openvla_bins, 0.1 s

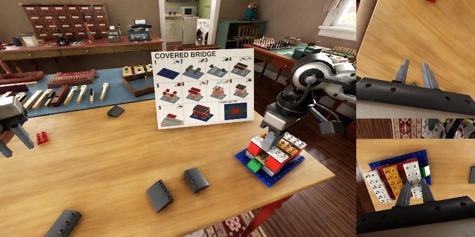R 263 73 418, 0 79 61, -87 31 -39, 25. L -405 74 371, 0 79 62, 77 -39 50, 33. Base. Camera 408, 0 -79 -62

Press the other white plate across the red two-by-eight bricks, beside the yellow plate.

129 127 128 128 128 128 36 128 128 128 128 128 128 76 128 128 128
